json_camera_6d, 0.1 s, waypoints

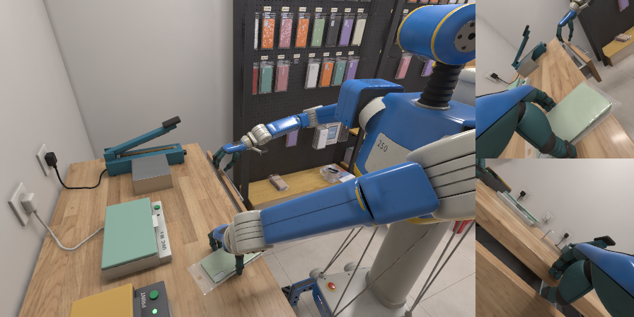R -69 38 1060, -47 84 28, -81 -28 -52, 27, tips 16 26 125, 21 67 126, 5 68 125. L -25 259 648, -1 86 51, 61 41 -68, 76, tips 15 -1 125, 21 -92 126, 4 -93 125. Base. Camera 567, 1 -86 -51
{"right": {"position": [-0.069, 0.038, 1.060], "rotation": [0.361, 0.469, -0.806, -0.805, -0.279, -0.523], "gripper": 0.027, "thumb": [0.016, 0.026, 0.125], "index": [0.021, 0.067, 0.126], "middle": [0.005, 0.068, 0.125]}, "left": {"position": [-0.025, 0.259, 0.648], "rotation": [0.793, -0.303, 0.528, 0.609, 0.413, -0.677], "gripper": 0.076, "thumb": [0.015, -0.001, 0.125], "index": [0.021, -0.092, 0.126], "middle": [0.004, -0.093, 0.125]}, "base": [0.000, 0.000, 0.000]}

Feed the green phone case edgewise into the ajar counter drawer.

{"right": {"position": [-0.060, 0.015, 1.051], "rotation": [0.369, 0.469, -0.803, -0.850, -0.181, -0.495], "gripper": 0.041, "thumb": [0.015, 0.019, 0.124], "index": [0.021, 0.075, 0.125], "middle": [0.005, 0.075, 0.125]}, "left": {"position": [-0.025, 0.261, 0.649], "rotation": [0.794, -0.304, 0.526, 0.608, 0.409, -0.681], "gripper": 0.060, "thumb": [0.015, -0.016, 0.125], "index": [0.021, -0.081, 0.126], "middle": [0.004, -0.086, 0.125]}, "base": [0.000, 0.000, 0.000]}
